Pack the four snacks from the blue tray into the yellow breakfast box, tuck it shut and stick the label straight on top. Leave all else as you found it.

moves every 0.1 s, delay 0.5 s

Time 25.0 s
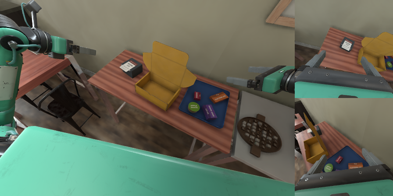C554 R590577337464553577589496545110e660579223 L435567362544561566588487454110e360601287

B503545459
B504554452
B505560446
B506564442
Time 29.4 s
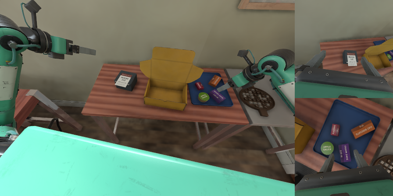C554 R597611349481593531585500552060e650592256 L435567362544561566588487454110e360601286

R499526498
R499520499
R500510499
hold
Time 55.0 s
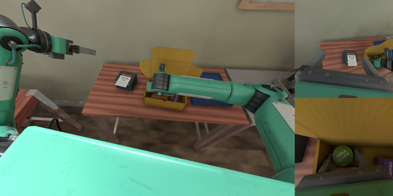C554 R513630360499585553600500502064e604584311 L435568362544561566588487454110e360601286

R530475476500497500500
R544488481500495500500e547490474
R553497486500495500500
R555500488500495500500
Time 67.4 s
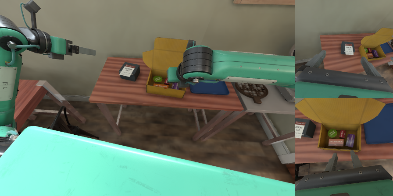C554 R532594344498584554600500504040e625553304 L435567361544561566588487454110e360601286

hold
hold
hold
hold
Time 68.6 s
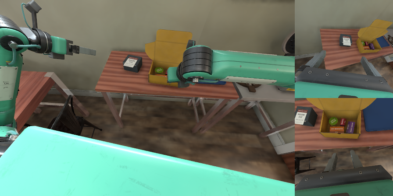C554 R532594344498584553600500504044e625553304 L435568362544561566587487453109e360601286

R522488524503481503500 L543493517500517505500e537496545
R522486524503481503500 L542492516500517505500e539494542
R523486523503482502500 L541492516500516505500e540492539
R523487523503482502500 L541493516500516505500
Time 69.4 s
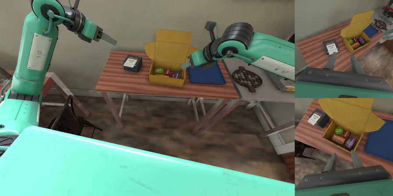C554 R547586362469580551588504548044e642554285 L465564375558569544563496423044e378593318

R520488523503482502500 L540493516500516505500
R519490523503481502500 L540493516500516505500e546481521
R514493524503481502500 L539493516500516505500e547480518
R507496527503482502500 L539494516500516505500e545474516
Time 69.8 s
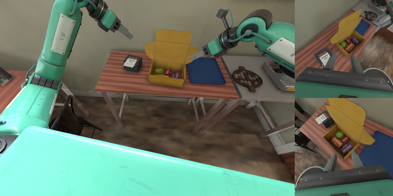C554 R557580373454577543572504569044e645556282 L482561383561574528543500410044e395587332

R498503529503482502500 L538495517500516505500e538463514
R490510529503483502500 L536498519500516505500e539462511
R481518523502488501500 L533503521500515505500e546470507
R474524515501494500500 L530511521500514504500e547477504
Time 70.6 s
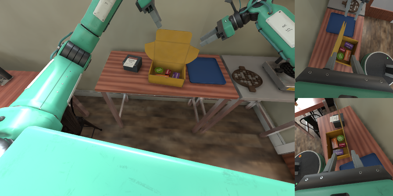C554 R567577396432571517526501597044e629560299 L516557398554584498495501400044e430565348

R488511501 L505511498
R496503499
hold
hold
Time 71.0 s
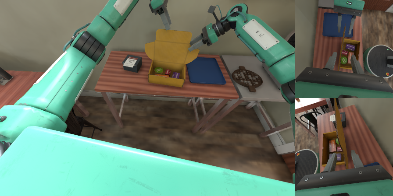C554 R555589401430570514520501598044e621565305 L527564405549587489480499402044e445560349

hold
hold
R499499500 L498499499
R498498500
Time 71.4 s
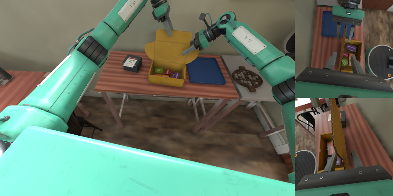C554 R550594402430570514520500598044e618568306 L529570404549587490480500402044e446563348

hold
hold
hold
R499499499500500500460
R499499499500500500460
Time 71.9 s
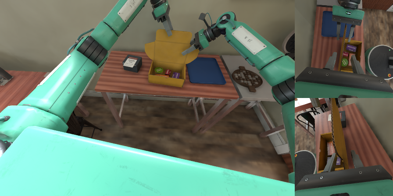C554 R550594402430570514520500598044e618568306 L529570405549587490480500402044e446563349

R499499499500500500467
hold
hold
hold
L498499494
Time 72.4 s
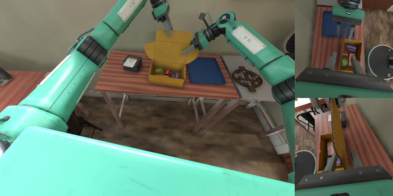C554 R550594402430570514520500598033e618567307 L529570405549587490480500402044e446563349

L495499486
L494500479500499500500
L496502474
L498508473
L500516475
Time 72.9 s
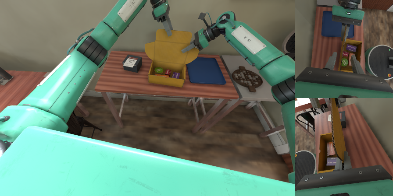C554 R550594402430570514520500598002e618567307 L529570405549587490480500402044e446563349

L500524481
L500530488499501500500
L500531495
R500499500 L500529501
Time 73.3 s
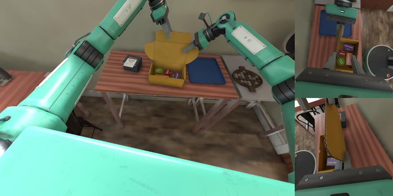C554 R549594402430570514520500598002e618568306 L527570397549587491481500402045e440568348

L498516502
L494499500
L484486502e496495501
L471476507e491490502
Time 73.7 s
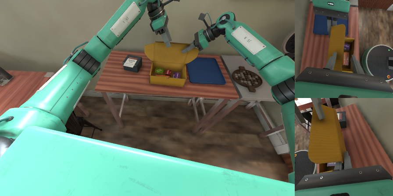C554 R550594402430570514519500598003e618568307 L527577390549587491481501402043e435576347

R500499499500501499500 L462475513
L459479518
L460488522e477481500
L463499525e479484499
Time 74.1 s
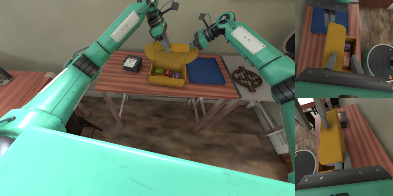C554 R549594402430570514519500598002e618568307 L526582390550586491480501402045e433578346

L465510528
L468518529
L472519526
L478515520
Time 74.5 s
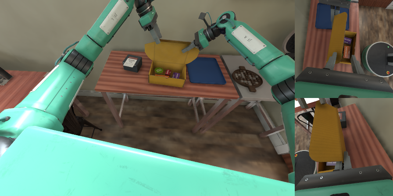C554 R550594402430570514520500598002e618567307 L512573395549587490480500402044e427573346

L486509512
L494503505
hold
hold
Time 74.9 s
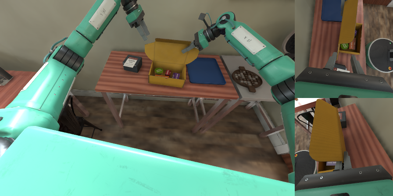C554 R550594402430570514520500598002e618568307 L497577407549586490480500402044e419570346

hold
hold
hold
L501499499
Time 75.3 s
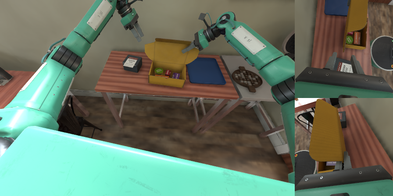C554 R550594402430570514519500598002e618568307 L491581413549587490480500402044e418570345

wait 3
R500499500500500499532 L500499498500500500490
hold
L500499499
hold
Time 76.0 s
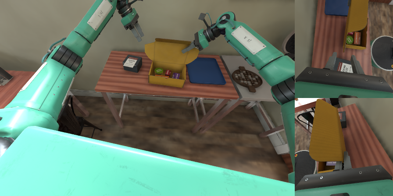C554 R550594402430570514520500598002e618568307 L491581413549587490481500402044e418570345

R505501497500500498500 L503503498
R514504496499500494500 L507512497
R525507495498500490500 L512522496500499500500
R533510493497499487500 L516528495
R535510493497499486500 L517529495
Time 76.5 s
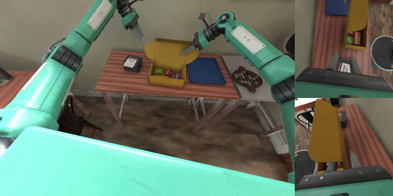C554 R550594402431571513519500598034e618567307 L491581413549587490481500402034e418570345

R529507494498499488500 L515525495500499500500
R519505495499499492500 L509517496
L503507498
hold
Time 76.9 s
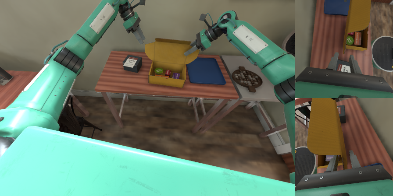C554 R555596401436576512519500598034e619565306 L494587412549587491481500402034e419573345

R500499499 L500499499
hold
hold
R499499499500500500466 L500499499500500500466
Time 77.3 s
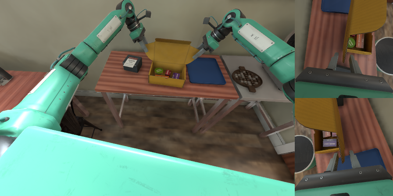C554 R567600399450586509518500598034e622562305 L500598411549587491482500402034e420579344

hold
hold
hold
hold
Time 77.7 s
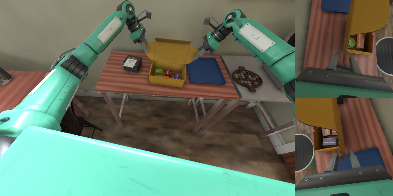C554 R568600399450586509518500598034e622562305 L500598411549587491482500402034e421579344

hold
R500499499500501500500
R499499497500505500500 L499498497500496500500
R499499495500509500500 L499498495501491500500
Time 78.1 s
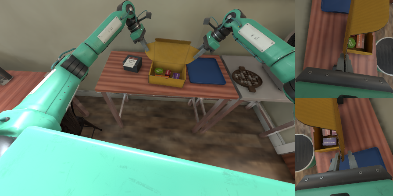C554 R568600399450586509518500598014e622562305 L500598411549587491482500402002e421579344

R498499493500513500500 L499498493501486500500
R497499492500517500500 L500498492500483500500
R497500492500518500500 L500498492500482500500
R496500492499518499500 L501498492500481499500
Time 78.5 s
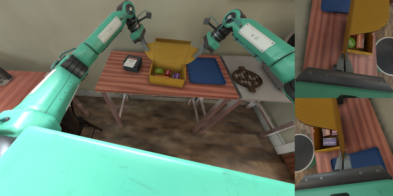C554 R568600399451586509519500598002e622562305 L500598411549587491483499401002e421579344

R496500493499519499500e509493492 L501499493500481499500
R496500493499519499500 L502499493500481499500
R496500494500519499500 L502498493501481500500
R495500494500518499500 L503498493501481500500
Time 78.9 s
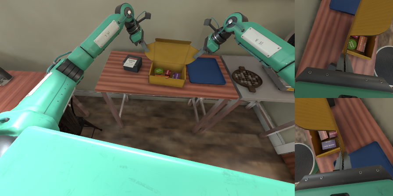C554 R567600396453586520539500592002e628562300 L500598408550587502504500400002e415582342

R495501494500519499500 L503498493501482500500
R494501494500519499500 L503499493501482499500e502507498
R494501495500518499500 L504499493501481499500
R494501495500518499500 L504499493501481499500
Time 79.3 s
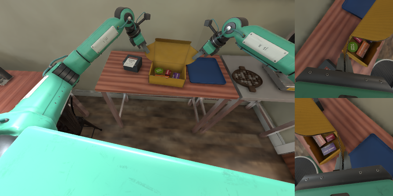C554 R565599394461586532563500578002e633559296 L501598405548586516532500405002e410584340

R494501495501519499500 L505499493502482499500
R494501496501519499500 L505499494502482499500
R494501496501518500500 L506499494501482499500
R494502496501518500500 L506499494502482499500
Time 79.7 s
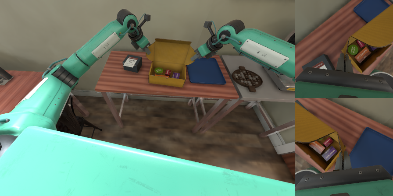C554 R563600392471585543582499557002e635557293 L502598403542586530557501418002e408587338

R493502497502518500500 L506500494502482498500
R493502497502519500500 L506501494502482498500
R493502497503519500500 L506501495503482498500
R493503497504518500500 L506501495504482497500
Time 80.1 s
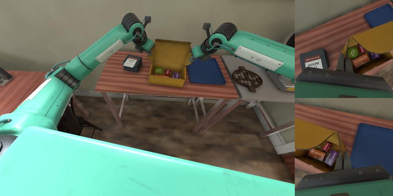C554 R561600390483584551594499533002e634556294 L504598400532585542577502436002e410588338

R493503497506517500500 L506501494505483497500
R494505496508516500500 L505502493507485496500e509504500
R495507495511513499500 L504504493511487496500e500499500
R496508494514510499500 L503506493514490495500e493497500
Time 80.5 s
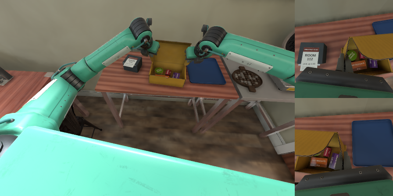C554 R558600389497582557600499506002e631556297 L506599398521582553592502460002e414590339

R497510494516506498500 L501507493516495496500e488496499
R498510493516502497500 L500507492517498497500e485494499
R499510494514500496500e501512498 L501505493515500497500e485478504
R499508495512500497500e500506499 L504504494513501498500e489455512
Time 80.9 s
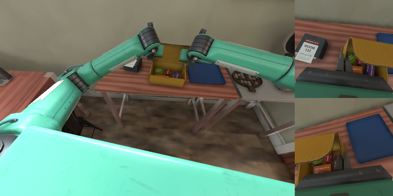C554 R555602388511575565598501481002e627558301 L508600396511575565599500483002e419593339

R499508496510500497500e498496502 L504504495511502498500e494431517
R497507496509499497500e490465511 L502505494510502498500e505417517
R495507496508498497500e477430520 L502504494509502499500e520415515
R499504497506498497500e468427520 L501502496507502500500e525430508
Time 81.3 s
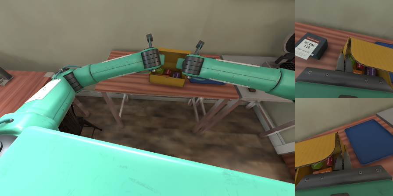C554 R554605385518558580597504475002e627563301 L509603393510558581599497490002e414590339

R501502498e479457511 L500500498e516461502
R501500499500499498500
R500500499
hold
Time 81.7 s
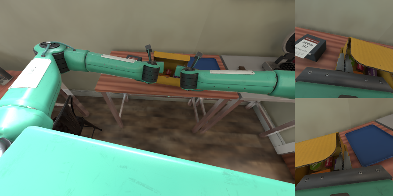C554 R553608384520543588597506475002e626559302 L508607392512543589599495489002e411565345

L501498499500500500522
hold
hold
hold
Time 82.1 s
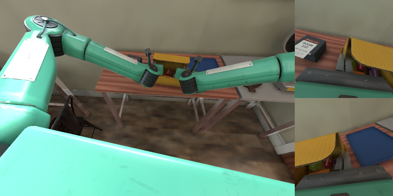C554 R554609383519539590597505477002e618540307 L508608391513539591599496488002e418546347

L499499493500501501500
L497498482499503502500
L492496472497505503500e488493496
L486494468495509504500e478486492
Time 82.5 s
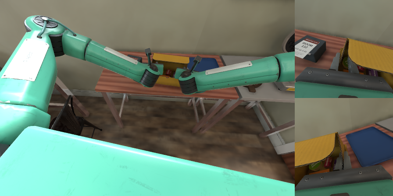C554 R553609383519539590597504477002e618540307 L508607391513539591599496488024e418546347

L480493474493512505500e463482487
L475491490492514504500e452481481
L474488501489514502500e449479475
L478480504486511500500e456474473
